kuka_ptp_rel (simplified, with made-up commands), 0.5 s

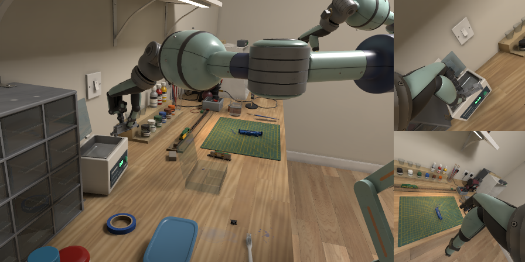R joints 107 18 -85 105 -110 93 -94, 521 18 350, 0 0 -100, 100 0 0, 96, tips 15 -12 123, 21 106 124, 4 106 125, -13 107 122. L joints 56 85 -59 78 64 -52 38, 524 695 184, 5 4 -100, -81 -59 -6, 2, tips 15 -32 125, 16 -54 126, 6 -45 65, -10 -42 57. Torso joints 402. Camera -257 952 451, 80 -50 -33, -51 -86 7

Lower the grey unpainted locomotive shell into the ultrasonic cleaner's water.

R: PTP_REL {A1 0.05, A2 0.04, A3 0.04, A4 0.15, A5 0.03, A6 0.07, A7 0.09}
L: PTP_REL {A1 4.19, A2 -12.33, A3 0.88, A4 -24.96, A5 0.16, A6 2.69, A7 -11.02}
L: GRIP(0.0)
